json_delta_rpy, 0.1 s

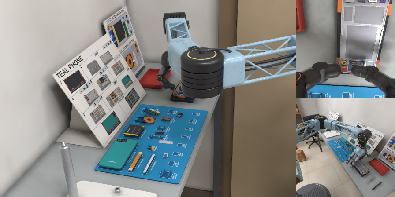R 639 -143 38, 1 0 -100, -100 6 -1, 17, tips 0 -20 157, 30 116 164, 0 20 160, -30 116 164. Camera 318 1273 759, 27 -85 -46, -96 -27 -7

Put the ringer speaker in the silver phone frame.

{"arm": {"position": {"x": -4.8, "y": 17.1, "z": 4.5}, "rotation": {"roll": -0.1, "pitch": -0.2, "yaw": -0.6}, "grip": 0.12, "index": {"index_x": 0.0, "index_y": 1.2, "index_z": -0.9}}}
